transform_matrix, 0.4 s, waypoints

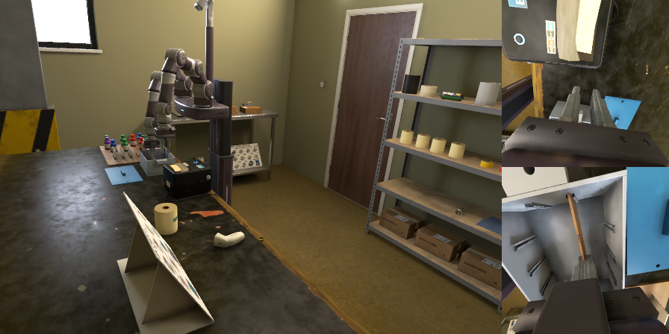R 365 123 952, 0 1 -100, 100 -2 0, 2. L 358 396 1081, 0 0 -100, 100 -1 0, 22. Base. Camera 833 2115 1622, -48 -81 -33, -87 49 5
right matrix: 0.022 1.000 0.001 0.365 1.000 -0.022 0.007 0.123 0.007 0.001 -1.000 0.952; gripper: 0.002
left matrix: 0.013 1.000 -0.002 0.358 1.000 -0.013 0.002 0.396 0.002 -0.002 -1.000 1.081; gripper: 0.022
base: 0.000 0.000 0.000

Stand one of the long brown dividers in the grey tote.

right matrix: 0.019 1.000 0.005 0.365 1.000 -0.019 0.019 0.123 0.019 0.004 -1.000 0.932; gripper: 0.001
left matrix: 0.013 1.000 -0.003 0.358 1.000 -0.013 0.003 0.396 0.003 -0.003 -1.000 1.082
